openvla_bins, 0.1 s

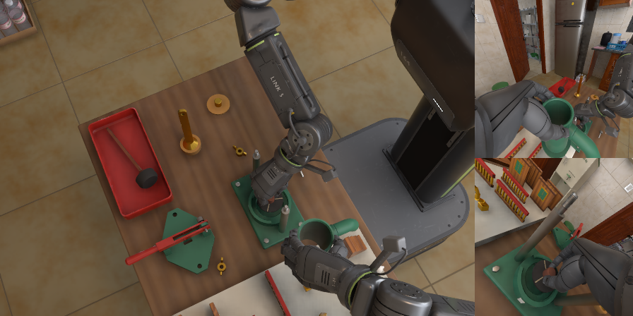R 69 85 1134, 2 40 92, -82 54 -21, 6, tips 13 25 104, 13 50 106, 6 37 55, -8 34 49, -18 34 44. L 125 128 849, 8 -29 95, 99 8 -6, 51, tips 12 -8 105, 18 -72 106, 3 -73 106, -11 -67 102, -23 -68 92. Base. Camera 1148, -3 -39 -92

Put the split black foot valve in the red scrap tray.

116 126 119 128 127 126 0 128 128 128 128 128 128 128 128 128 128 128 128 128 128 128 128 128 128 128 128 128 115 128 128 128 128 128 128 128 128 128 128 128 128 128 128 128 128 128 128
